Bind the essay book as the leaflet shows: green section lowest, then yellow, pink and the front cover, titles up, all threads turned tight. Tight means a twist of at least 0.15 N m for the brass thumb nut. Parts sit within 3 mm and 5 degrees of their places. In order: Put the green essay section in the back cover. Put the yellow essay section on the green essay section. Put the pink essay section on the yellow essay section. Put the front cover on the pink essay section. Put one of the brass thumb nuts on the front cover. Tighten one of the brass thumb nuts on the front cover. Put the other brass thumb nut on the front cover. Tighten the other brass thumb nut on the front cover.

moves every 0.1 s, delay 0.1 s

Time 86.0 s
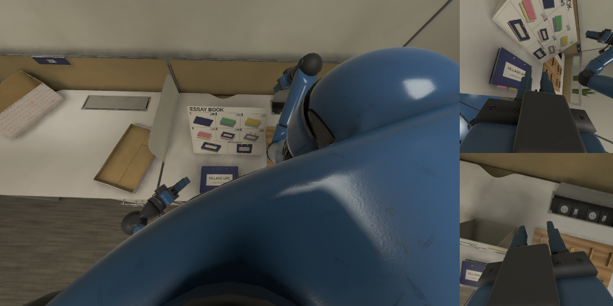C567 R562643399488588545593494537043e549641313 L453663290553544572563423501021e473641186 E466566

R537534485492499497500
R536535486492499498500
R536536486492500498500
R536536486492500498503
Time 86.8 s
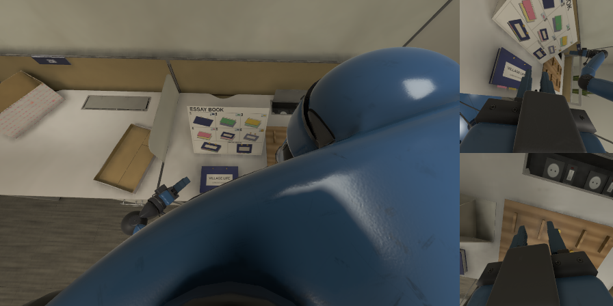C567 R595675387493597521592498539043e558641310 L452663290553544572563423501021e473641187 E466566

R534538489492499496500
R534537487492499496500
R531537483492498497500
R528535482493497497500
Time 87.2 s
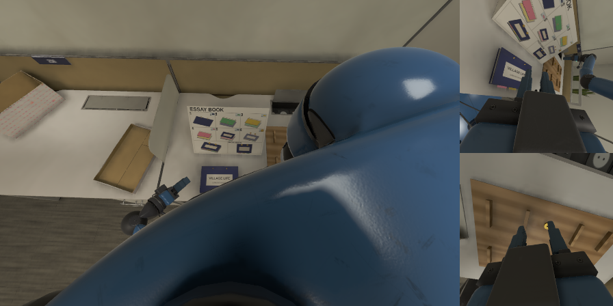C567 R610693382497600510591499541046e564638312 L452663290553544572563423501021e473641186 E466566

R520528486495498498500
R511520491496499498500
R505510496
R502504498
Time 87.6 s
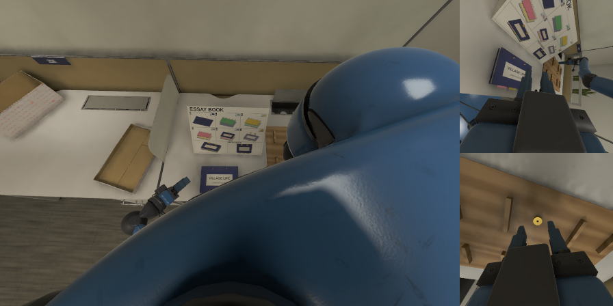C567 R619706376499600500590500544046e569635315 L452663290553544572563423501021e473641186 E466566

hold
hold
hold
R499511500500499500494
